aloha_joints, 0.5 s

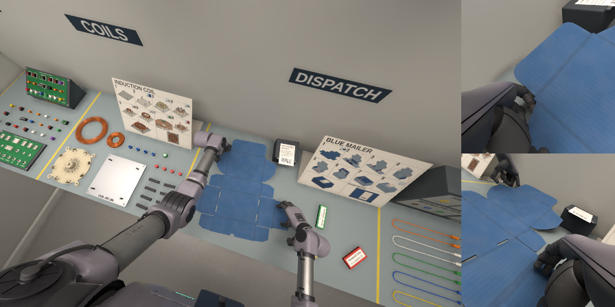R joints -21 6 98 40 -47 -32, 314 -210 880, -5 26 -97, 94 35 4, 63, tips 15 8 125, 24 86 125, 5 85 125, -14 87 121, -36 86 109. L joints 23 -7 53 11 -61 -15, 519 150 895, -36 -11 -93, -90 31 31, 29, tips 16 -16 108, 24 -77 110, 5 -44 75, -11 -40 66, -27 -38 60. Torso joints 701. Base. Camera 214 16 1788, 35 10 -93, 28 -96 0
[0.408, -0.116, 0.930, 0.186, -1.072, -0.260, 0.31, 0.016, -0.016, 0.108, 0.024, -0.077, 0.110, 0.005, -0.044, 0.075, -0.011, -0.040, 0.066, -0.027, -0.038, 0.060, -0.373, 0.105, 1.713, 0.695, -0.816, -0.557, 0.65, 0.015, 0.008, 0.125, 0.024, 0.086, 0.125, 0.005, 0.085, 0.125, -0.014, 0.087, 0.121, -0.036, 0.086, 0.109, 0.701, 0.000, 0.000, 0.000]

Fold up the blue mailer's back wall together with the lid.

[0.306, -0.075, 1.273, 0.348, -1.357, -0.256, 0.30, 0.016, -0.016, 0.108, 0.023, -0.076, 0.110, 0.005, -0.044, 0.075, -0.011, -0.040, 0.067, -0.027, -0.038, 0.060, -0.367, 0.103, 1.664, 0.724, -0.797, -0.574, 0.50, 0.016, 0.015, 0.124, 0.024, 0.086, 0.125, 0.005, 0.086, 0.125, -0.014, 0.086, 0.123, -0.036, 0.087, 0.109, 0.699, 0.000, 0.000, 0.000]
